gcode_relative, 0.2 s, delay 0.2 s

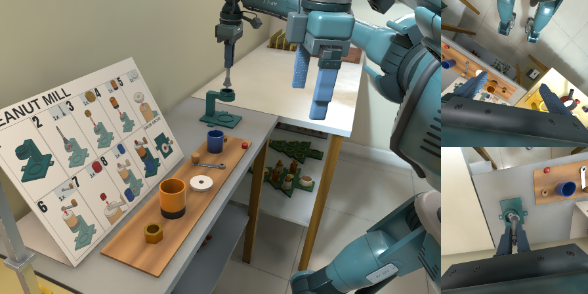R 416 -568 213, -1 0 -100, 34 94 0, 10. L 318 -3 341, 0 0 -100, -1 100 0, 110. Base. Camera 460 464 523, -3 -86 -52, -100 0 5

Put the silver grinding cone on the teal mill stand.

T1 G91 G1 X-0.7 Y-1.3 Z-12.5 A0.0 B0.0 C0.0 S0.3
